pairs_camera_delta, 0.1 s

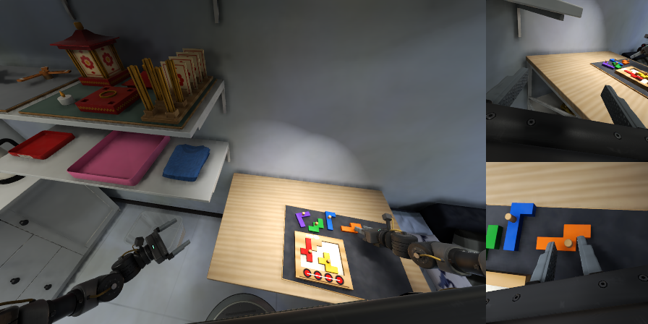R 575 324 812, -5 11 99, 100 -6 6, 32. L -269 299 718, 75 -42 51, 66 56 -50, 110. Base. Camera 883, 0 -70 -72

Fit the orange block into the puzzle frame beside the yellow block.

R: position x=-1 y=+7 z=+20 rotation rx=+0.0 ry=+0.1 rz=+0.2 | L: position x=+0 y=+0 z=+0
